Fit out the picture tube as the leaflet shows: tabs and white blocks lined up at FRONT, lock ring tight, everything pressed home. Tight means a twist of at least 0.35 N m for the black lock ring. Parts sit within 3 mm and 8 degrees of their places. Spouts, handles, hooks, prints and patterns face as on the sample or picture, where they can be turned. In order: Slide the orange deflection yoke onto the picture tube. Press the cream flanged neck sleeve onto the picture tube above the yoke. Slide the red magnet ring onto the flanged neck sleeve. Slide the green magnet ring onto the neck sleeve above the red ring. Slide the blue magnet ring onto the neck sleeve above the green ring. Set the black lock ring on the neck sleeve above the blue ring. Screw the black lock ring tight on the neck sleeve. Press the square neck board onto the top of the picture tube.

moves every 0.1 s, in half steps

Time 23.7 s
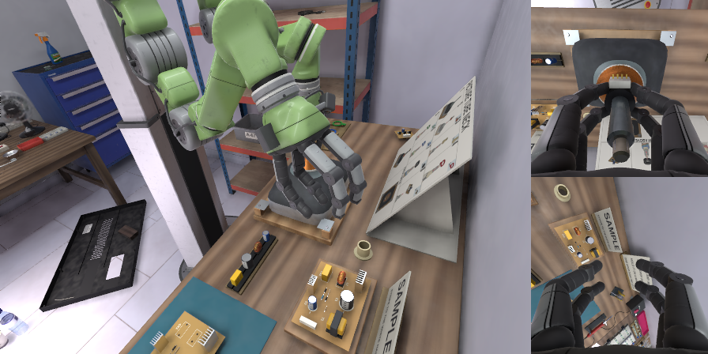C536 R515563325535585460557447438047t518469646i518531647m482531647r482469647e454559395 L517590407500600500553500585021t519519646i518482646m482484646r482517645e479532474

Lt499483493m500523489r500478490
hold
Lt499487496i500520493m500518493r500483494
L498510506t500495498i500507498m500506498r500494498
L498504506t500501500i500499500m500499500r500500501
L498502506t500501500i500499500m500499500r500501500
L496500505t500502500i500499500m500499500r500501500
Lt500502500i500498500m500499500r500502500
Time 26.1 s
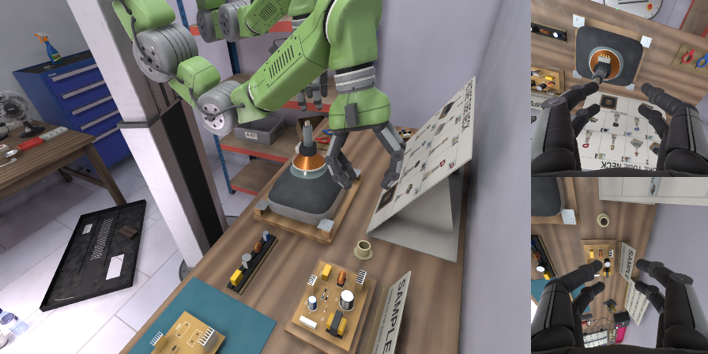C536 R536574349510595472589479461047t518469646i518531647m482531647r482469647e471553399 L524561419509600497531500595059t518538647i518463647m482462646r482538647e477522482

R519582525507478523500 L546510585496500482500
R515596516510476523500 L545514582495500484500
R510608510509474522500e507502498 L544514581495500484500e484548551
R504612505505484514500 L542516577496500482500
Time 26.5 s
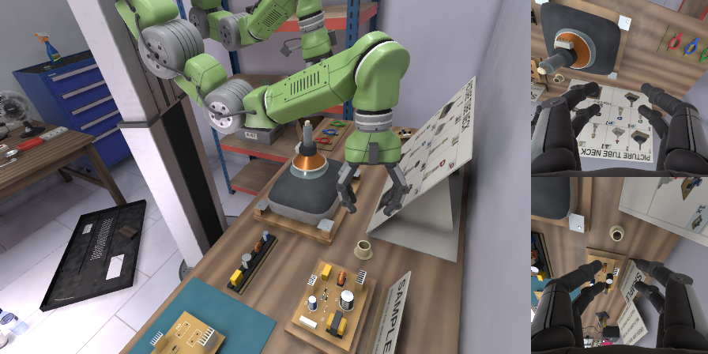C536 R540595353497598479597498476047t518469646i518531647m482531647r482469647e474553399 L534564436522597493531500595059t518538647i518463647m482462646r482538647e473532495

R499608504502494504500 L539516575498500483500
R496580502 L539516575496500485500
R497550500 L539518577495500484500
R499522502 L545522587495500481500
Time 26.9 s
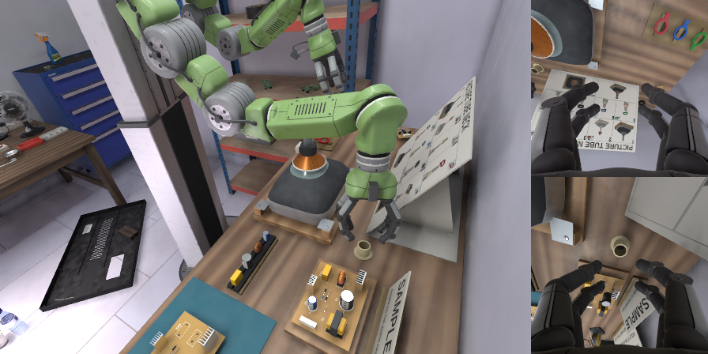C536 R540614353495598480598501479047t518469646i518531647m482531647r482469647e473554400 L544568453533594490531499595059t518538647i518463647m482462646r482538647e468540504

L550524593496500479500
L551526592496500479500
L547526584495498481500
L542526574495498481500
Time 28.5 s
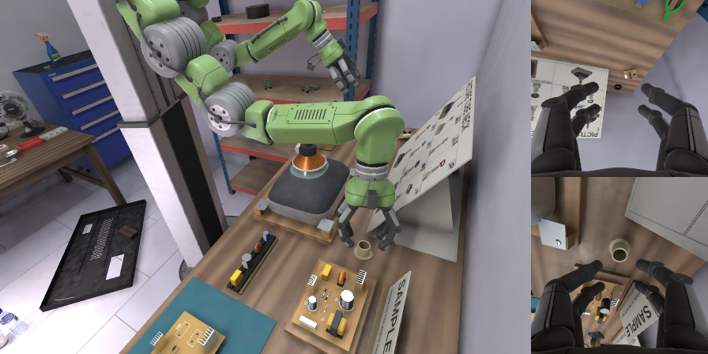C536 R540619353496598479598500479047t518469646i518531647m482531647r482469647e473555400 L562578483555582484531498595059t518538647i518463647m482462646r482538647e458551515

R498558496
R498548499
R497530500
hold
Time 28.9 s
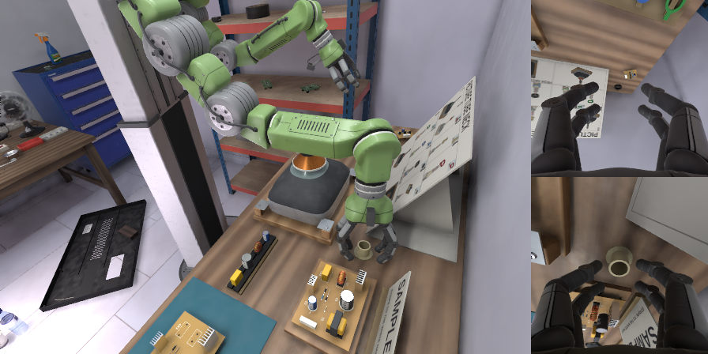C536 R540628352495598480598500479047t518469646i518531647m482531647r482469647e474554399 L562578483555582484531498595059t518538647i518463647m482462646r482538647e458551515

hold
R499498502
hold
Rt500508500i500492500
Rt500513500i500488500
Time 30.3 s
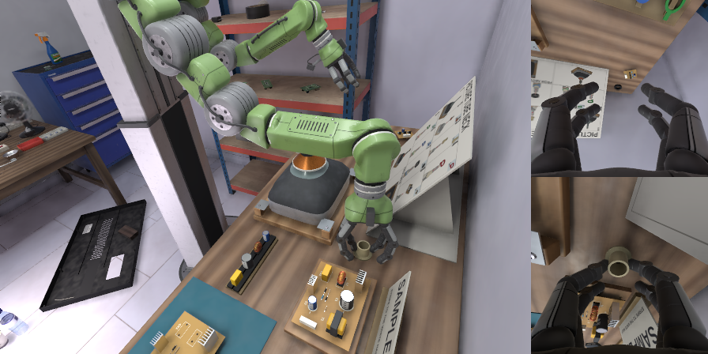C536 R540628352496598479598500479022t518480648i518518648m482531647r482469647e474554399 L562578483555582484531498595059t518538647i518463647m482462646r482538647e458551515

hold
hold
R499484502
R499468502
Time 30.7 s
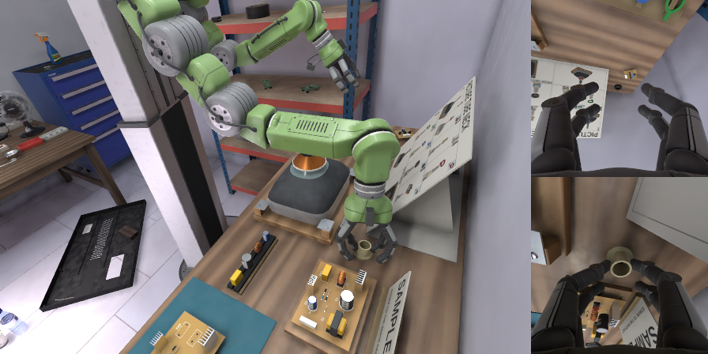C536 R540627352496598480598500479022t518483646i518521648m482531647r482469647e474554399 L562578483555582484531498595059t518538647i518463647m482462646r482538647e458551515

R502446501
R500432503
R500422503
R499420504
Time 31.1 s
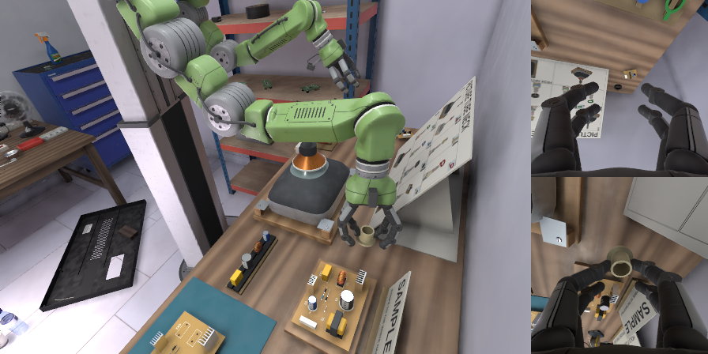C536 R540614352496598479598499479022t518483646i518521648m482531647r482469647e473554400 L562578483555582484531498595059t518538647i518463647m482462646r482538647e458551515

R502416507
R504416508
R506418509
R506420512
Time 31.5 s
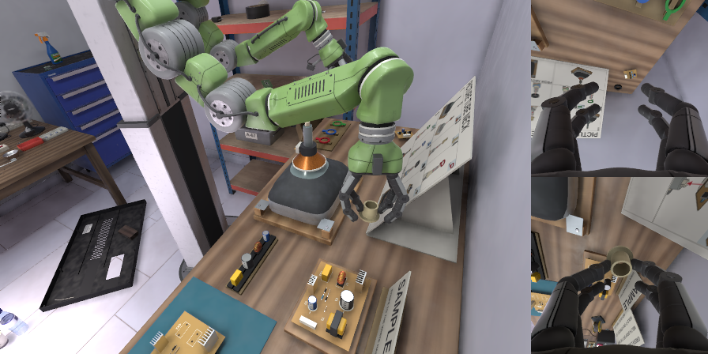C536 R541596354496598479598499479022t518483646i518521648m482531647r482469647e475552399 L562578483555582484531498595059t518538647i518463647m482462646r482538647e458551515

R508418516
R508420519
R508440519
R508460516
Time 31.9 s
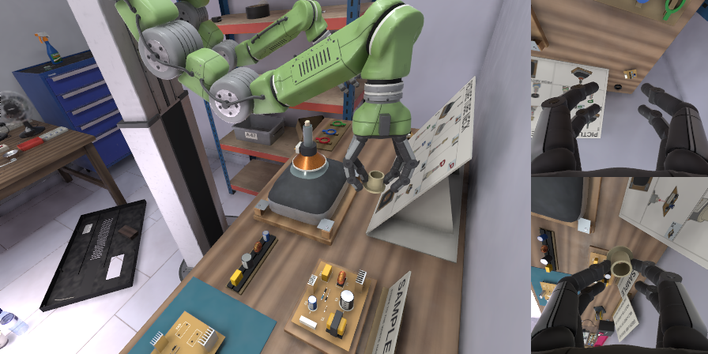C536 R543581357496598479598499479022t518483646i518521648m482531647r482469647e479546399 L562578483555582484531498595059t518538647i518463647m482462646r482538647e458551515

R504480511
hold
hold
hold
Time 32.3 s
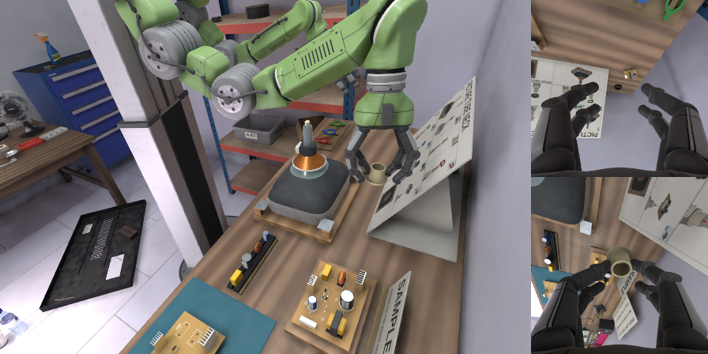C536 R544578359496598479598500479022t518483646i518521648m482531647r482469647e480545399 L562578483555582484531498595059t518538647i518463647m482462646r482538647e458551515

B498501496
B491503483
B482507465
B474511449
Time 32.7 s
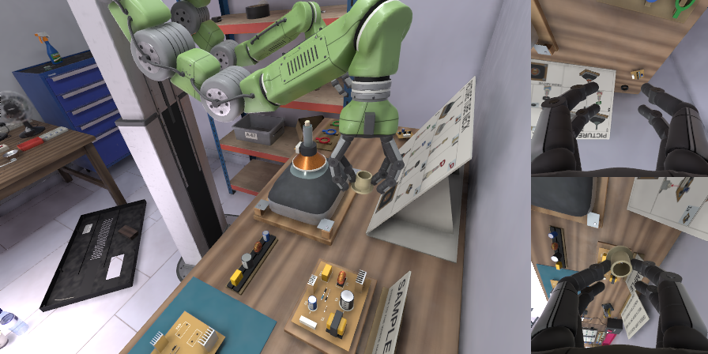C536 R532579353494598480596500472022t518483646i518521648m482531647r482469647e473545399 L559578476553582480538498593059t518538647i518463647m482462646r482538647e456551515

B469513439
B467514436
B468513439
B473511447
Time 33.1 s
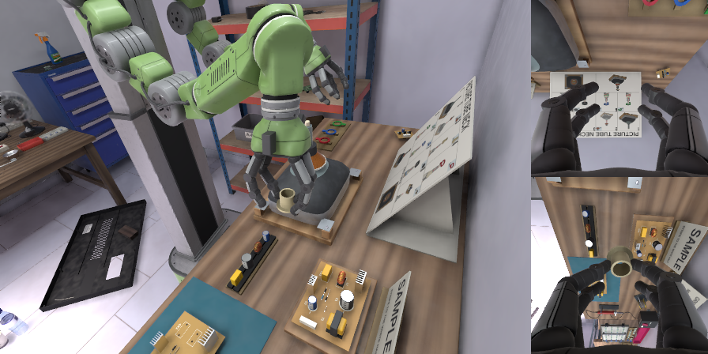C536 R494578345491598481589499455022t518483646i518521648m482531647r482469647e446545400 L544577461549582470554498584059t518538647i518463647m482462646r482538647e452551518

B480508461
B489505478
hold
hold
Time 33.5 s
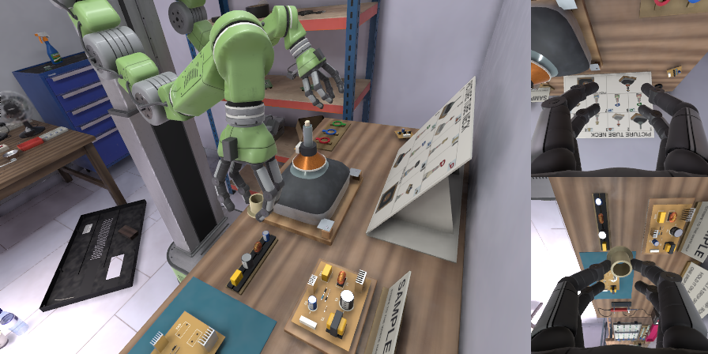C536 R484578344490598482586500450022t518483646i518521648m482531647r482469647e436545402 L540578457547582468559498581059t518538647i518463647m482462646r482538647e451551519

hold
hold
hold
hold
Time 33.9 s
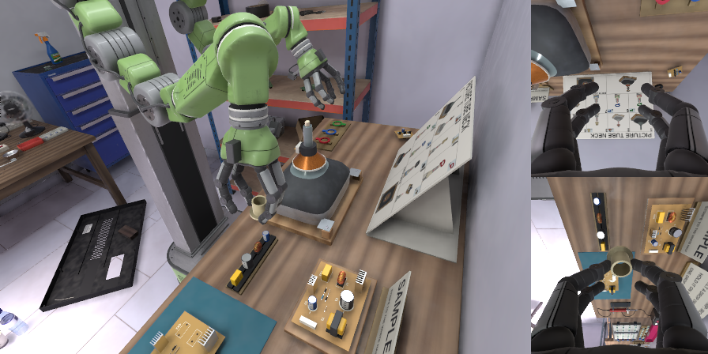C536 R485578344490598482587500450022t518483646i518521648m482531647r482469647e436545402 L540578457547582468559498581059t518538647i518463647m482462646r482538647e451551519

hold
hold
hold
R508492513503488500500
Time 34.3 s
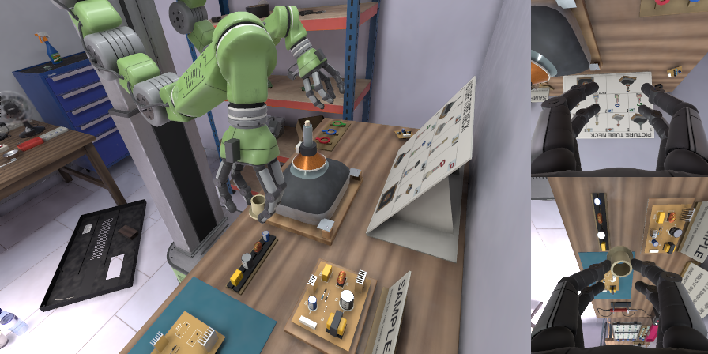C536 R485578344490598482587500451022t518483646i518521648m482531647r482469647e436545402 L540578457547582468559498581059t518538647i518463647m482462646r482538647e451551519

R514480528504476501500
R524470548507460500500
R532464564508446499500
R537462571508440499500
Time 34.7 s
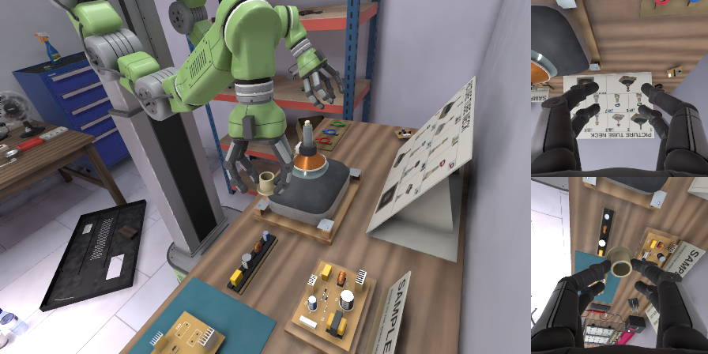C536 R491572355496599484598501482022t518483646i518521648m482531647r482469647e437543406 L540578457547582468559498581059t518538647i518463647m482462646r482538647e451551519

R540462573508438499500
R543464575508436499500
R544466578507434498500
R544468581506432495500
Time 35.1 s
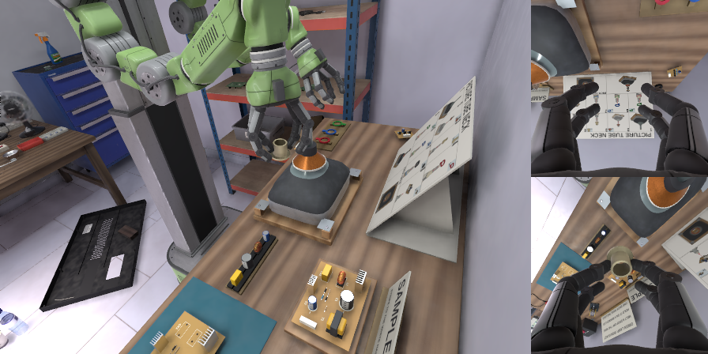C536 R501564372504599489595500531022t518483646i518521648m482531647r482469647e438537412 L540578457547582468559498581059t518538647i518463647m482462646r482538647e451551519

R544470581505432494500
R545472582502432494500
R547474586500430493500
R549476588499428492500
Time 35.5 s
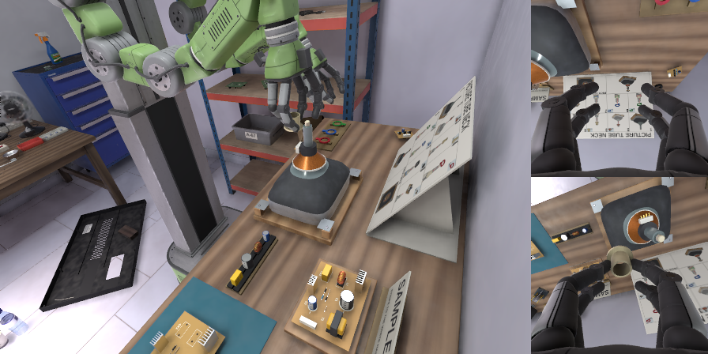C536 R512559390513599494567496574022t518483646i518521648m482531647r482469647e441535418 L540578457547582468559498581059t518538647i518463647m482462646r482538647e451551519

R547484584499430492500
R543500575497436490500
R534516561497446490500
R519528537498464493500
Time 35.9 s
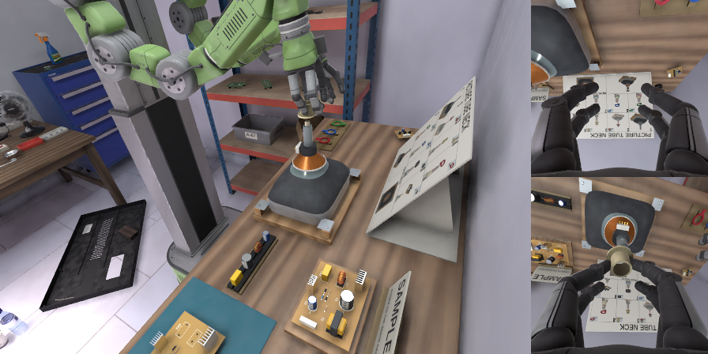C536 R521560405520598499528495596022t518483646i518521648m482531647r482469647e445538422 L541578457547582468559498581059t518538647i518463647m482462646r482538647e451551519

R505532516498480496500
R499522504
hold
hold
hold
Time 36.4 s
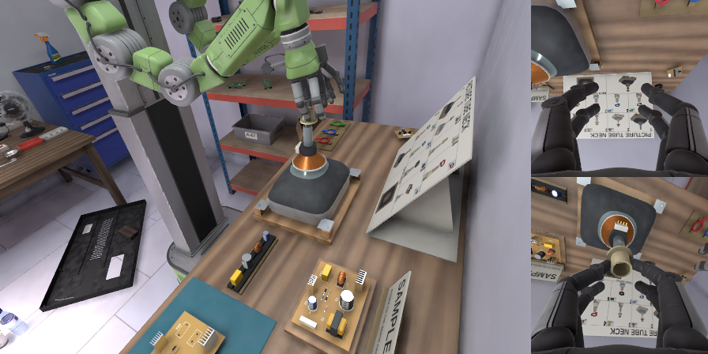C536 R521564406521598500523495597022t518483646i518521648m482531647r482469647e444543423 L540578457547582468559498581059t518538647i518463647m482462646r482538647e451551519

hold
hold
R496498499
hold
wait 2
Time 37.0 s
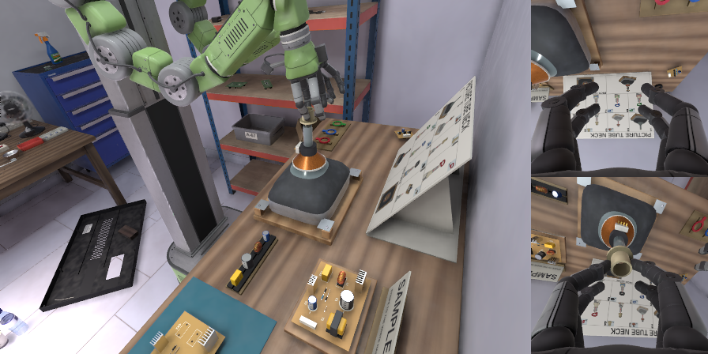C536 R521564406521598500523495597022t518483646i518521648m482531647r482469647e444543423 L540578457547582468559498581059t518538647i518463647m482462646r482538647e451551519

R494510501
R493522502503500500500
R494528501
R497532500
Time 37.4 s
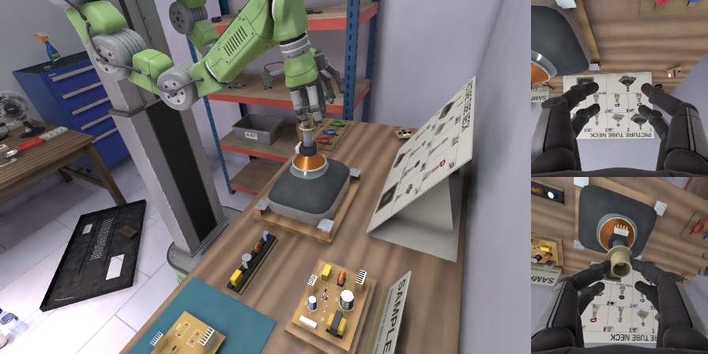C536 R521569406521598501523494597022t518483646i518522648m482531647r482469647e443545423 L540578457547582468559498581059t518538647i518463647m482462646r482538647e451551519

R497544500
R497554500
R497546500
R497534500
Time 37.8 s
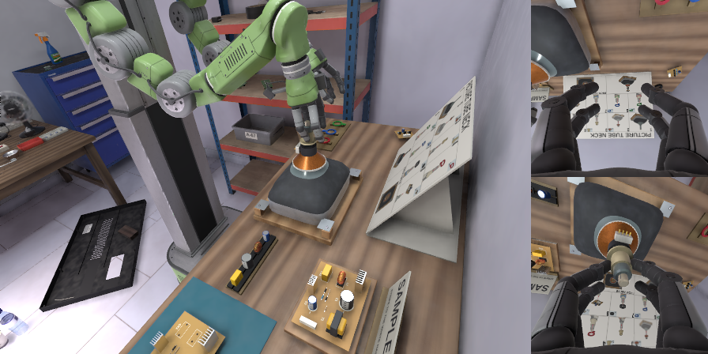C536 R521579406521598501523494597022t518483646i518522648m482531647r482469647e440550424 L540578457547582468559498581059t518538647i518463647m482462646r482538647e451551519

R497524500
R497520500
R497522500
R497526500
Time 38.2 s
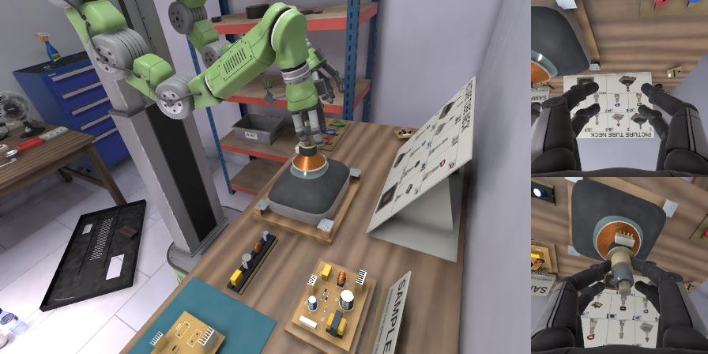C536 R521581406522598501523494597022t518484645i518522648m482531647r482469647e439551424 L540578457547582467559498581059t518538647i518463647m482462646r482538647e451551519

Rt500496502
Rt500494503
R497522500t500492504
hold
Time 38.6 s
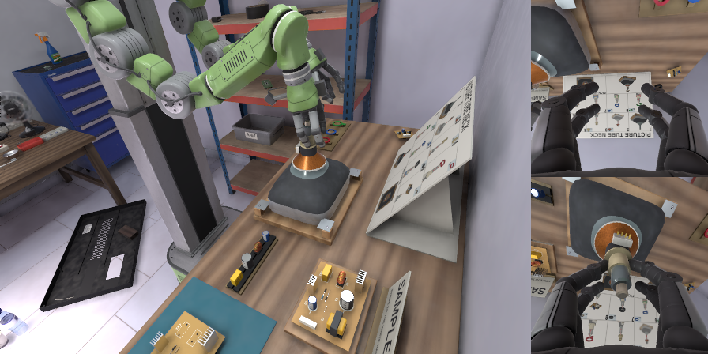C536 R521582407522598501523494597023t518479648i518518646m482531647r482469647e439551424 L540578457547582467559498581059t518538647i518463647m482462646r482538647e451551519

R495520496t500498502
R495524494t500502500
R495530494
R495536494
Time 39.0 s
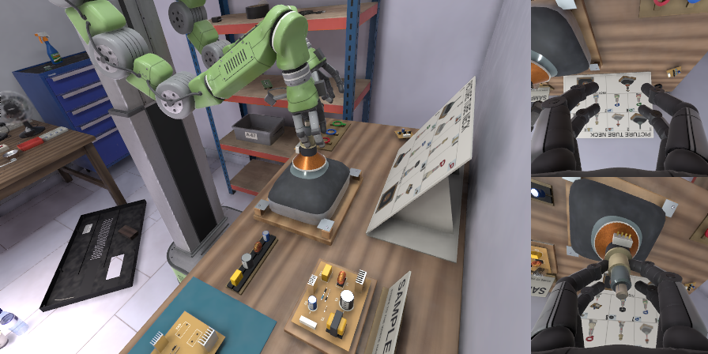C536 R521582407522598500523494597023t518480647i518519646m482531647r482469647e439552424 L540578457547582467559498581059t518538647i518463647m482462646r482538647e451551519

R495540496
Rt500503499
R496538495t500505499
Rt501507499
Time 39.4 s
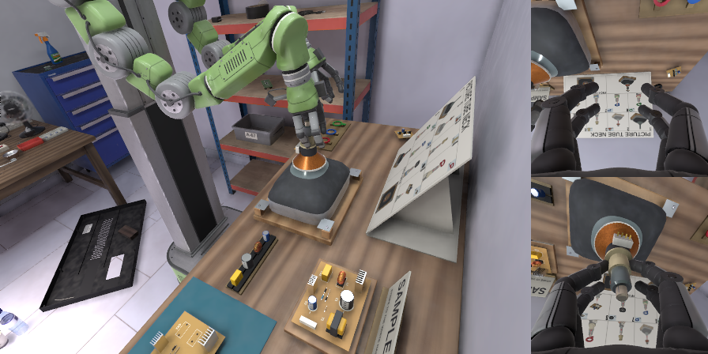C536 R521583407522598500523495597023t518480646i518519646m482531647r482469647e439552424 L540577457547582467559498581059t518538647i518463647m482462646r482538647e451551519

Rt501509499
R495536496t501507499i500488498
R495524496t500502500i500495500
R495512496t500498500i500499500
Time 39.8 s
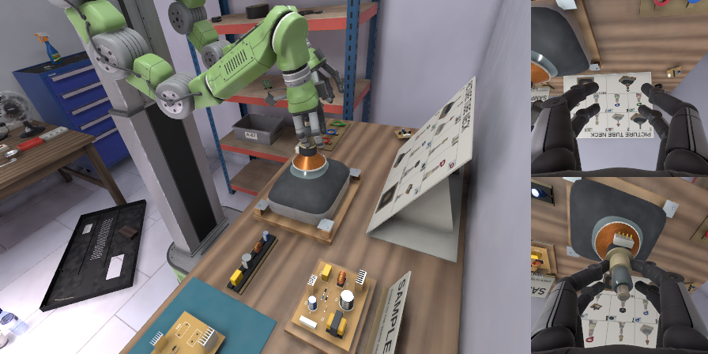C536 R521583406521598501523494597023t518481646i518521646m482531647r482469647e440552424 L540578457547582467559498581059t518538647i518463647m482462646r482538647e451551519

R495506496t500497500i500501500m500502500r500498500
R496500499t500496500m500503500r500497500
Rt500495500i500501500m500504500r500496500
Rt500491500i500506500m500506500r500494500
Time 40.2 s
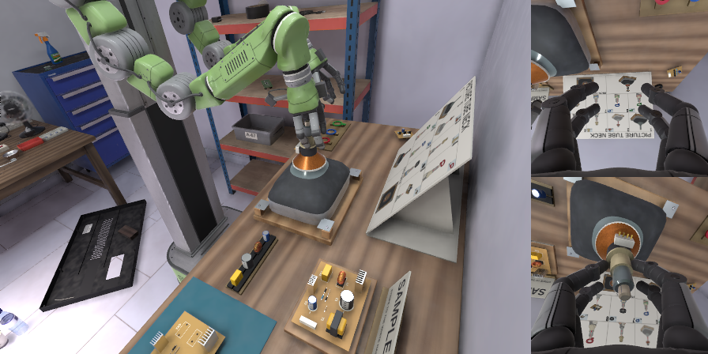C536 R521583406521598501523494597030t518477646i518523646m482534647r482466647e439552424 L541578457547582468559498581059t518538647i518463647m482462646r482538647e451551519

R496498499t500485500i500516500m500511500r500489500
Ri500517500m500509500r500491500
Rt500491501i500511501m500505500r500495500
R499496502i500503501m500499500r500501500 L500500500
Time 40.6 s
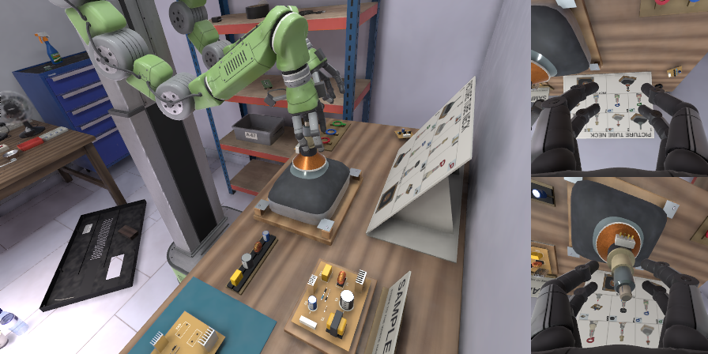C536 R521583406521598501523494597060t518463647i518539646m482543647r482457647e439552424 L540578457547582468559498581059t518538647i518463647m482462646r482538647e451551519

R499482502m500497500r500503500 L512500497502500504500
R497462500i500499500m500495500r500505500 L524504495506500509500
R497436500 L525514514510500513500
R498418499 L517526541512500517500
